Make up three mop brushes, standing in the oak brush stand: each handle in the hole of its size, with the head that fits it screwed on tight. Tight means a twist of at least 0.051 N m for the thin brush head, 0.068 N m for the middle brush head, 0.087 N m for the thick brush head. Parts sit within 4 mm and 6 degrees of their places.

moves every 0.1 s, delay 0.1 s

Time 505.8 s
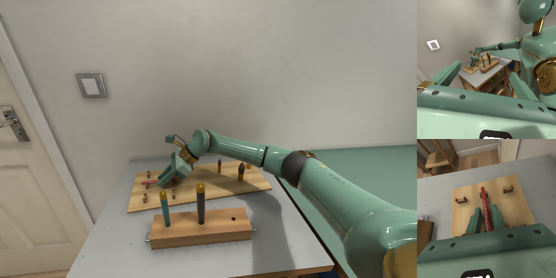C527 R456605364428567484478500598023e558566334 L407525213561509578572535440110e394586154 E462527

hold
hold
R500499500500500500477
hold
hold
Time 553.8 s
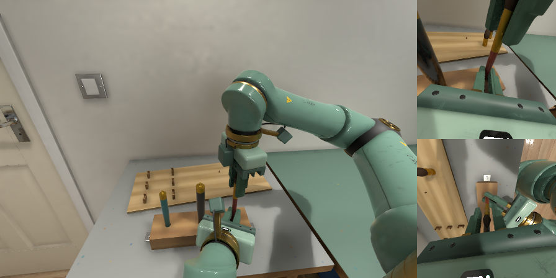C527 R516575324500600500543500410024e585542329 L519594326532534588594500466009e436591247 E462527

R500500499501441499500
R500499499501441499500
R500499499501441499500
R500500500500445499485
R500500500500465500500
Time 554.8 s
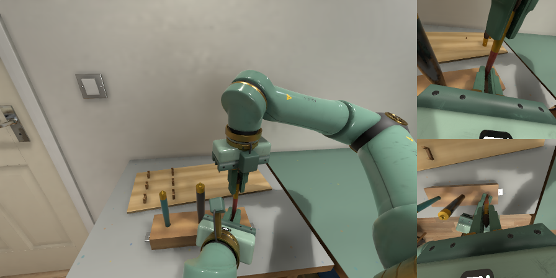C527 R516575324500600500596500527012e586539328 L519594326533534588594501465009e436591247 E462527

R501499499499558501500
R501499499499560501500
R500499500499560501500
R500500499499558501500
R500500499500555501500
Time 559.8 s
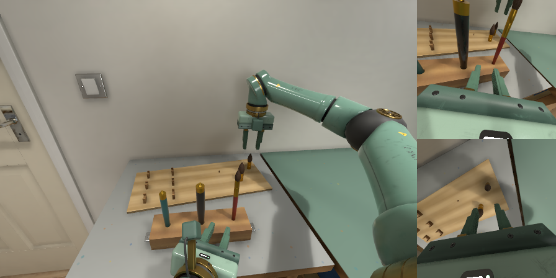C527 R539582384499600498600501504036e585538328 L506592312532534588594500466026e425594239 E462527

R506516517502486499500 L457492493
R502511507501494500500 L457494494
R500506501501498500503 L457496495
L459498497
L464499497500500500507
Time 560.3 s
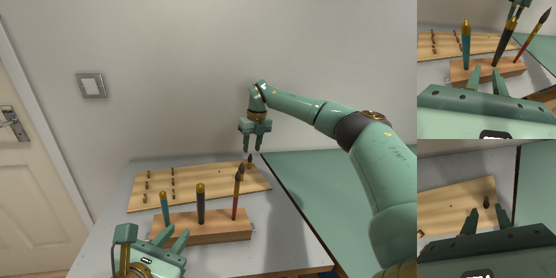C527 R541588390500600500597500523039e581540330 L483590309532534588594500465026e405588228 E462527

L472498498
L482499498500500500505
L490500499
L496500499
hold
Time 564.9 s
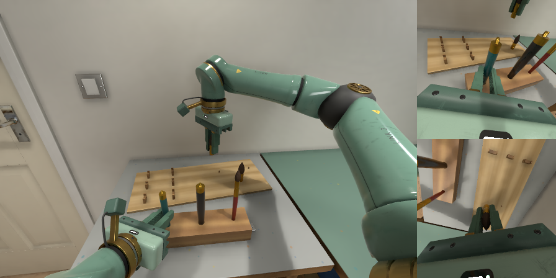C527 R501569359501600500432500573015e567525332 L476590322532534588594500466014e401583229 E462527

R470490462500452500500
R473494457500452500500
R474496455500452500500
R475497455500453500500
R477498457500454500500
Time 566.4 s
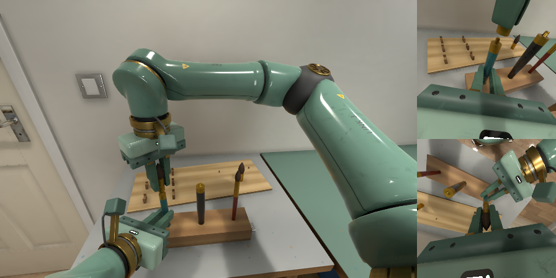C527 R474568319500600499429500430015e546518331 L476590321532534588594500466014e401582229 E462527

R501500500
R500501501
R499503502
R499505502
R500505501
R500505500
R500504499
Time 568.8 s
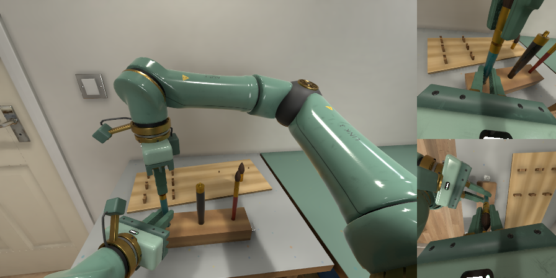C527 R474570320501600499470501595016e544525334 L476590322532534588594500466014e401582229 E462527

R499502500500560502500
R499502500500560502500
R500502500500560501500
R500501500499560501500
R500501500499560501500
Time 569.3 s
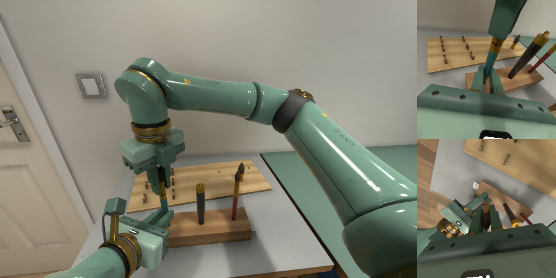C527 R474571320500600500573500568015e543529335 L476590322532534588594500466014e401582229 E462527

R499501500499560501500
R499501500499560501500
R499501500499560502500e495517502
R500501500499560502500
R499501500499560502500
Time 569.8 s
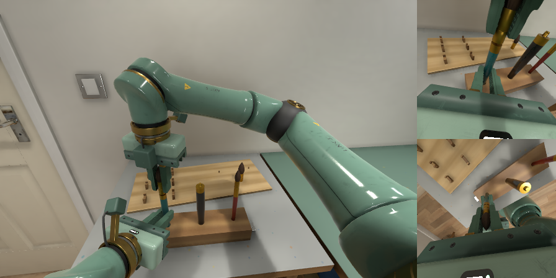C527 R474571320501600500593499464016e541535336 L476590322532534588594501466014e401582229 E462527

R499501499500560502500e498510501
R499501499500560502500e500505501
R499501500500557502515
R499501501500536502513
hold
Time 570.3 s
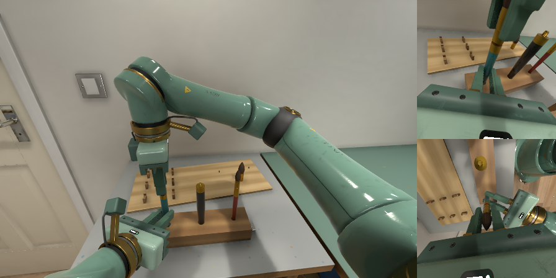C527 R474570320501600500515500401031e540539336 L476589321532534588594500466014e401582229 E462527

R500500499500502501500
R500499499500496500500
R500499499500475500500
R500499500501453500500
R500500500501442500500
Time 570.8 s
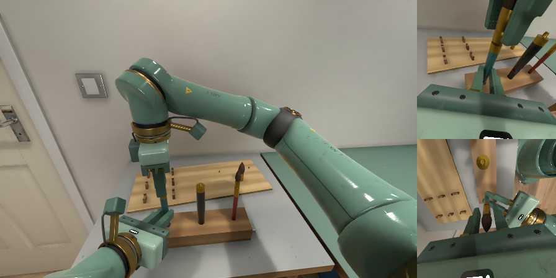C527 R474571320500600500535500406029e540539336 L476589321532534588594500466014e401582229 E462527

R500499499501441500500
R500499499501441500500
R500499499501441500500
R500499500501441500500
R500499500501440500500
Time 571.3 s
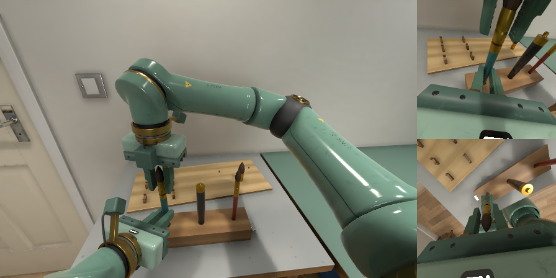C527 R474571320500600500600500490029e543532335 L476589321532534588594500466014e401582229 E462527

R500499499501440500500
R500499499501441500500
R500500500502441500500
R501500500502441500500
R501499499501441499500
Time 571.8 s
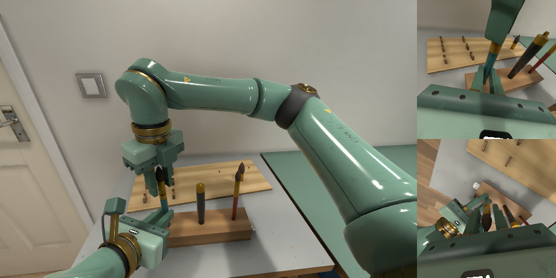C527 R474571320500600500552500586029e544527334 L476589321532534588594500466014e401582229 E462527

R500499499501441499500
R499499499501441500500
R500499499500440500500
R501499500501441500500
R501500500501441500500
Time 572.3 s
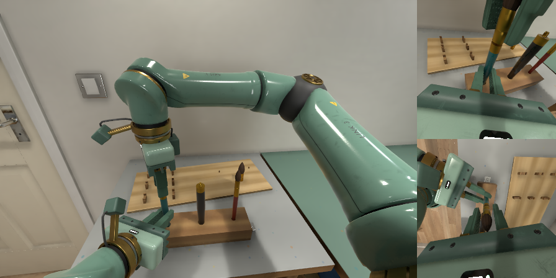C527 R474571320500600500445500584029e545522333 L476589321532534588594500466014e401582229 E462527

R500499499501440499500
R499499500501440499500
R500500499501441500500
R501499499501441500500
R501499500501441499500
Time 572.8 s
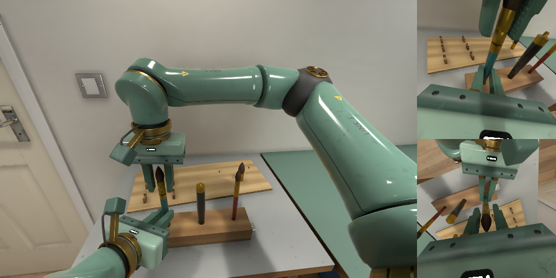C527 R474571320500600500401499487029e546519332 L476589321532534588594500466014e401582229 E462527

R500499500501445499500
R500500499501466500500
R500500499500487500500
hold
hold
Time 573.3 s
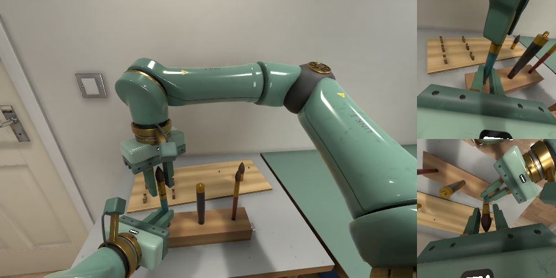C527 R474571320500600500429500429029e546517331 L476589321532534588594500466014e401582229 E462527

R500499499500501500482
hold
hold
hold
R500500500500504500500
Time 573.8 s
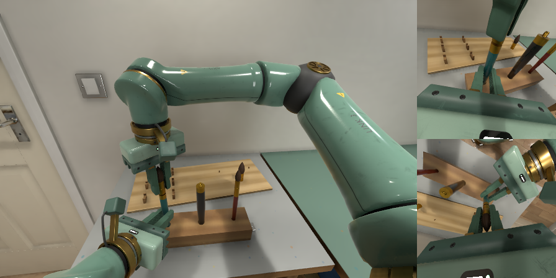C527 R474571320500600500429500430016e546517331 L476589321532534588594500466014e401582229 E462527

R500500500500525501500
R500500500499547501500
R500500499499557501500
R500500499499559501500
R500500499499559501500
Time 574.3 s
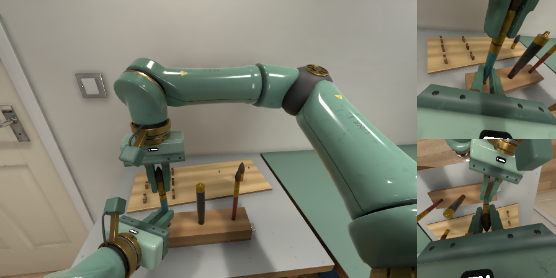C527 R474571320501600500400501492016e545518331 L476589321532534588594500466014e401582229 E462527

R500500499499560502500
R500500499499560502500
R499500499499559502500
R499500500499559502500
R500500500500559501500
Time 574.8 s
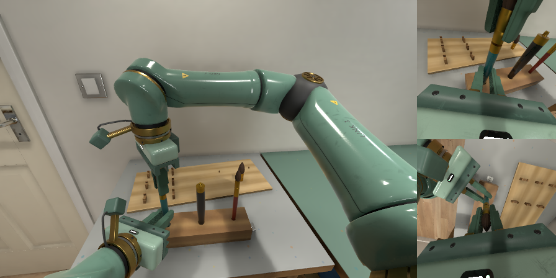C527 R474571320501600499450501587016e545521333 L476589321532534588594500466014e401582229 E462527

R500500500500559501500
R500500500500559501500
R500500500499560501500
R500500500499560500500
R500500499499559500500
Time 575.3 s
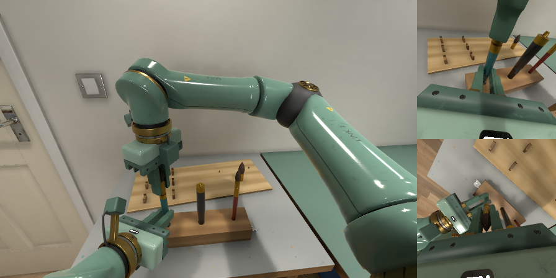C527 R474571320500600500557500582016e545525334 L476589321532534588594500466014e401582229 E462527

R500500499499559501500
R500500499499559501500e497514503
R500500499499559501500
R500500499499559501500
R500500499499560502500
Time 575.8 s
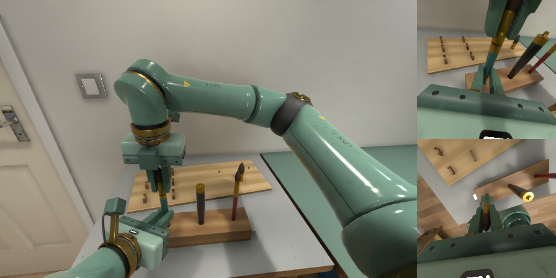C527 R474571320501600501599499485016e543531335 L476590321532534588594501466014e401582229 E462527

R500500500499560502500
R499500500499559502500
R499500500499559502500
R499500500500555502515
R500500500500534501512
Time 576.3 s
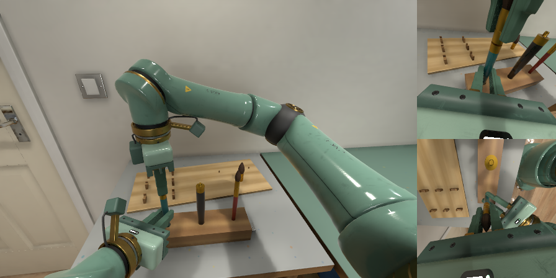C527 R474571320501600499530499405016e541537336 L476590322532534588594500466014e401582229 E462527

R500500500500512501500
hold
R500500499501496500500
R500499499501475500500
R500499499501452500500
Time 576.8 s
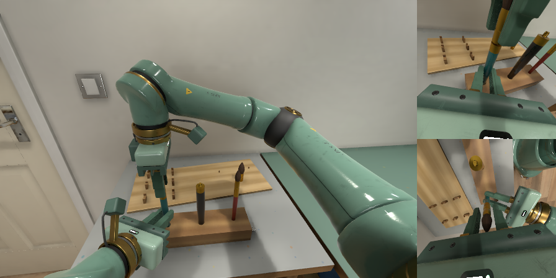C527 R474571320500600500517500401028e541539336 L476590322532534588594500466014e401582229 E462527

R500499499501442500500
R500499499501441499500
R500499499501441499500
R500499500501441500500
R501499500501441500500
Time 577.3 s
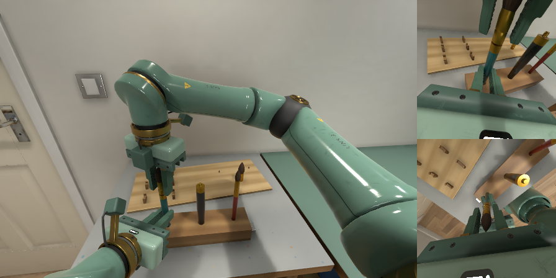C527 R474571320500600500595500469028e542533335 L476590322532534588594500466014e401582229 E462527

R501499499501440500500
R500499499501441500500
R500499500501441500500
R500499500501441500500
R500500499501441500500
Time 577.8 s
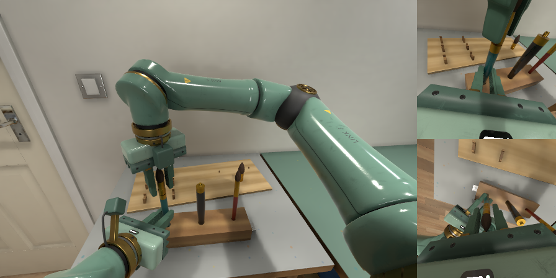C527 R474571320500600500569500572028e544527334 L476590322532534588594500466014e401582229 E462527

R500499499501441500500
R500499499501440500500
R500499499501440500500
R500500499501441499500
R500499500501441499500
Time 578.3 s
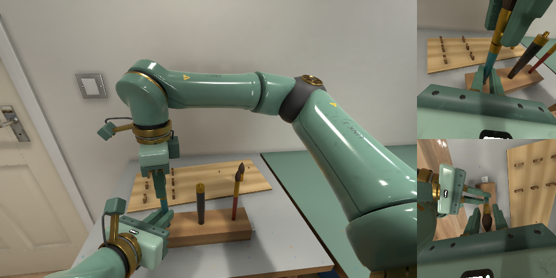C527 R474571320500600500465500594028e545523333 L476590322532534588594500466014e401582229 E462527

R500499500501441500500
R500499500501441500500
R501500499501440500500
R500499499501440500500
R500499499501441499500
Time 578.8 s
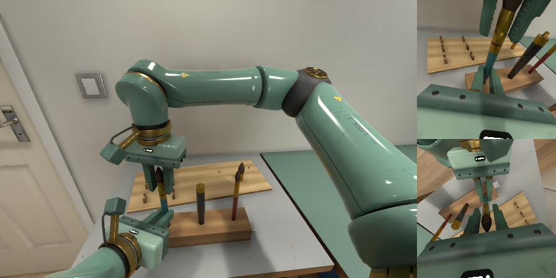C527 R474571320500600500400500509028e546519332 L476590322532534588594500466014e401582229 E462527

R500499500501441499500
R500499500501445500500
R501500499501466500500
R501500499500488500500
R500499500500498500500
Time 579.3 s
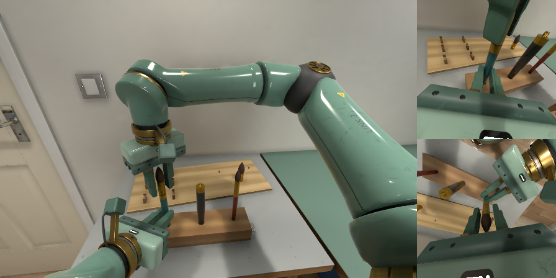C527 R474571320500600500429500430028e546517331 L476590322532534588594500466014e401582229 E462527

hold
R500499499500500500483
hold
hold
hold
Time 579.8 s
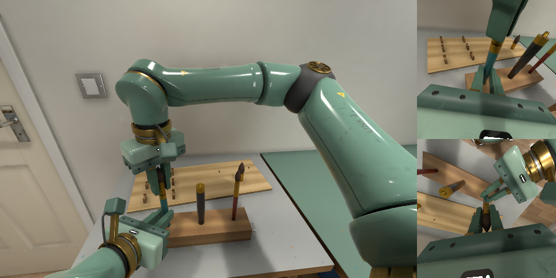C527 R474571320500600500429500430017e546517331 L476590322532534588594500466014e401582229 E462527

R500500500500505500500
R500500500500525500494
R500500499499547500500
R500500499499557501500
R500500499499559501500
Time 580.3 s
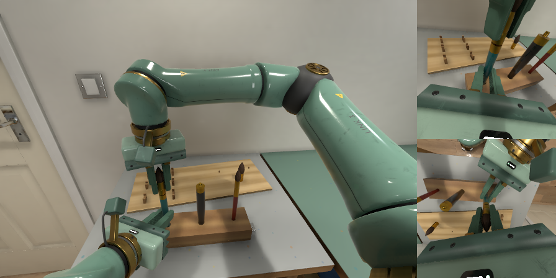C527 R474571320501600500404501471016e545517331 L476590321532534588594500466014e401582229 E462527

R500500499499559502500
R500500499499560502500
R500500499499559502500
R499500500499559502500
R499500500499560502500
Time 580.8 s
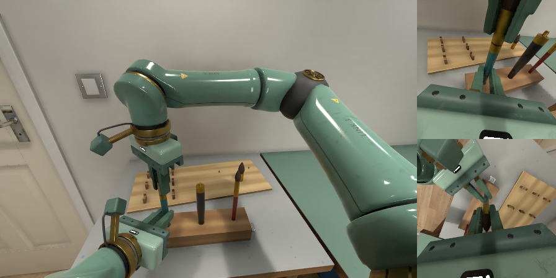C527 R474571320501600500432501573016e545520332 L476590321532534588594501466014e401582229 E462527

R500500500500560502500
R500500500500559501500
R500500500500559501500
R500500500500559501500e498511503
R500500499499560501500
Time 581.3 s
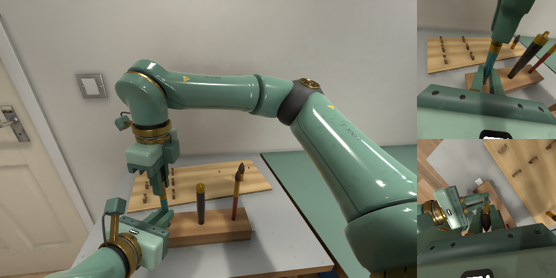C527 R474571320500600500536500593016e545524333 L476590322532534588594500466014e401582229 E462527

R500500499499560501500
R500500499499559500500
R500500499499559500500
R500500499499559501500
R500500499498560502500
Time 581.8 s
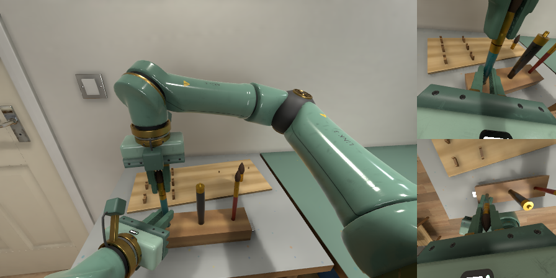C527 R474572320501600501600499508016e543530335 L476590322532534588594500466014e401582229 E462527

R500500499498560502500
R499500500499559502500
R499500500499559501500
R499500500499559501500
R500500500500555502514
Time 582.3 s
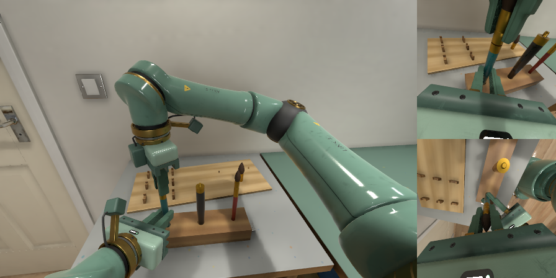C527 R474572320501600499550499413016e542535336 L476590322532534588594500466014e401582229 E462527

R500500500501534501512
R500500499500512501500
hold
R500500499500496500500
R500500500501475500500
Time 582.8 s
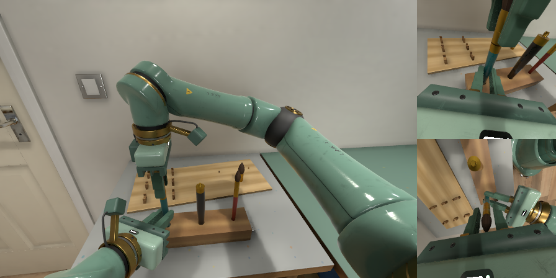C527 R474572320500600500511500401028e541539336 L476590322532534588594500466014e401582229 E462527

R500499500501452500500e503494500
R500499499501442499500
R500499499501441499500
R500499499501441500500
R501499499501441500500
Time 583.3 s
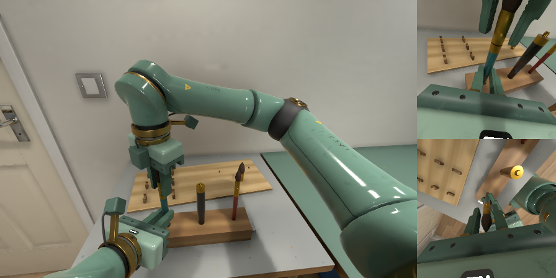C527 R474571320500600500586500448028e542534336 L476589321532534588594500466014e401582229 E462527

R500499500501441500500
R500499500501441500500
R500499499501441500500
R500499499501440500500
R500500499501440500500
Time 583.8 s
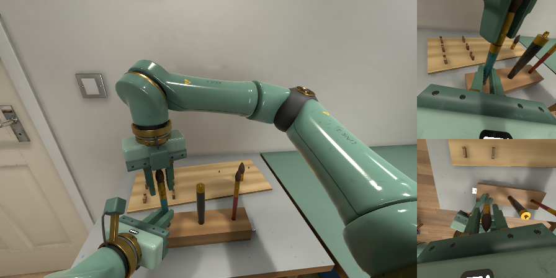C527 R474571320500600500584500555028e544528334 L476589321532534588594500466014e401582229 E462527

R501499500501441500500
R500499500501441500500
R500499499501441500500
R500499499501441499500
R500499499501441499500
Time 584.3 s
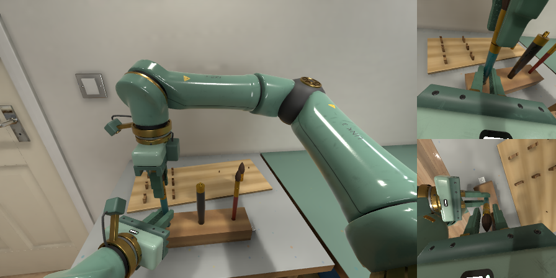C527 R474571320500600500487500599028e545524333 L476589321532534588594500466014e401582229 E462527

R500500500501440500500
R501500500501441500500
R501499500501441500500
R500499499501441500500
R500499499501441500500
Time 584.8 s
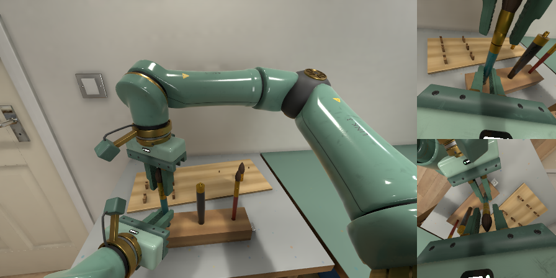C527 R474571320500600500405500531028e546520332 L476589321532534588594500466014e401582229 E462527

R500499499501440499500
R500500499501440499500
R500499500501445500500
R501499499501466500500
hold
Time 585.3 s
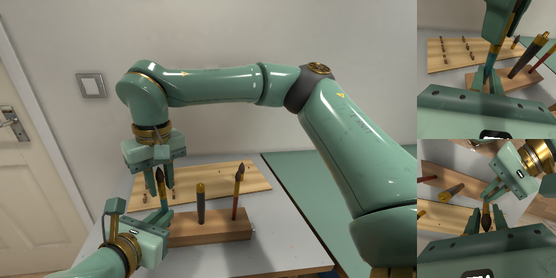C527 R474571320500600500426500433028e546517331 L476589321532534588594500466014e401582229 E462527

R500500500500498500500
hold
hold
R500499499500501500483
hold
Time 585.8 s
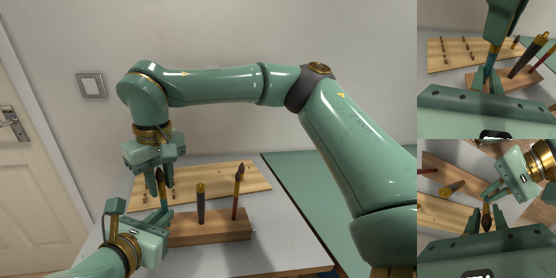C527 R474571320500600500429500430023e546517331 L476589321532534588594500466014e401582229 E462527

hold
hold
R500499499500504500500
R500499499500525500500
R500499499499547500500
R500500499499557501500
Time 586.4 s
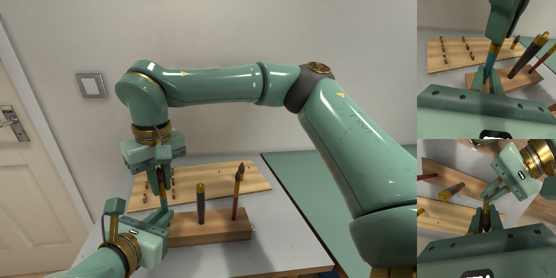C527 R474571320500600500418500442016e546517331 L476589321532534588594500466014e401582229 E462527

R500500499499559501500
R500499499498559502500
R500499499499559502500
R500499500499560502500
R499500500499559502500
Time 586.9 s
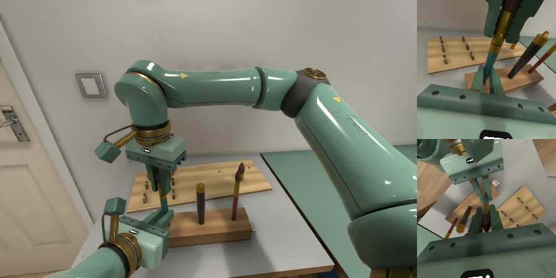C527 R474571320501600500412501547016e545520332 L476589321532534588594501466014e401582229 E462527

R499500500500559502500
R500500500500559501500
R500499500500560501500
R500499500500560501500
R500500499500559501500
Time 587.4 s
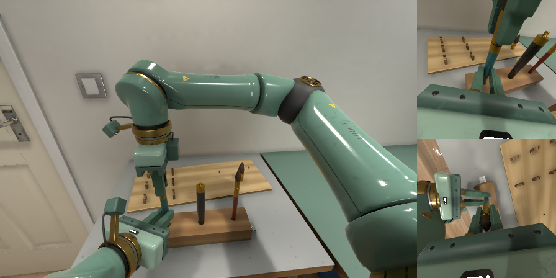C527 R474571320500600499504501600016e545524333 L476589321532534588594501466014e401582229 E462527

R500500499499559501500
R500500499499560501500
R500500499499559500500
R500499499499559500500
R500499499498560501500
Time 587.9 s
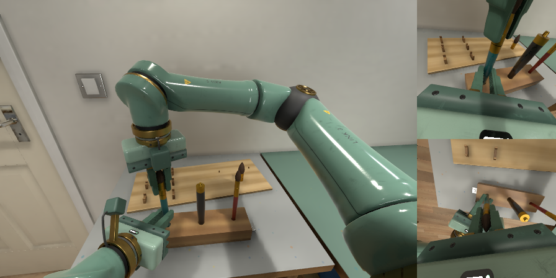C527 R474572320500600500592500540016e544528334 L476589321532534588594500466014e401582229 E462527

R500500499498560502500e498515503
R500500500499559502500
R500500500499559501500
R499500500499559501500
R499500500499559502500
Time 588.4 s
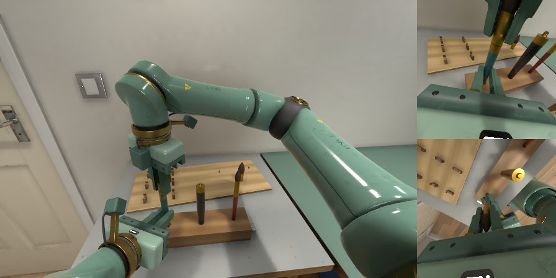C527 R474572320501600500576499435016e542534336 L476589321532534588594501466014e401582229 E462527

R500500499500556501514
R500500500500535501512
hold
R500499499500501500500
R500499499500496500500
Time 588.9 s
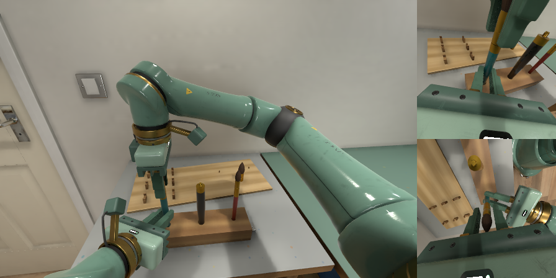C527 R474572320500600500510500400028e541538336 L476589321532534588594500466014e401582229 E462527

R500500499501475500500
R501500499501452500500
R501499499501442500500
R500499500501441500500
R500499500501441499500
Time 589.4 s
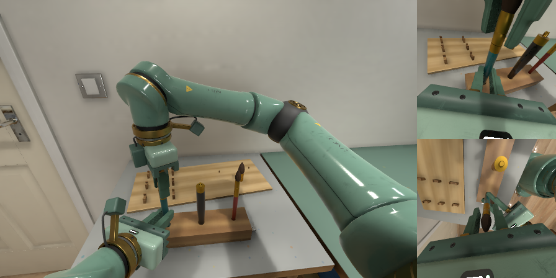C527 R474572320500600500564500423028e542535336 L476589321532534588594500466014e401582229 E462527

R500499499501441499500
R500499499501440500500
R500499499501440500500
R500499499501441500500
R500499499501441500500
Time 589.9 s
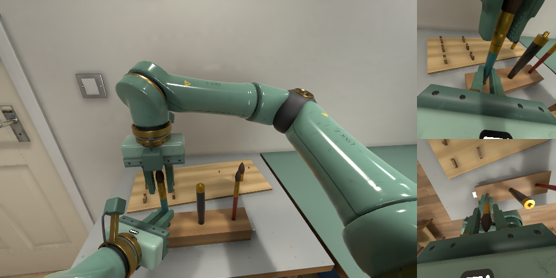C527 R474572320500600500597500524028e544529335 L476589321532534588594500466014e401582229 E462527

R501499500501441500500
R501499500501440500500
R500500499501441500500
R500499499501441500500
R500499499501441500500
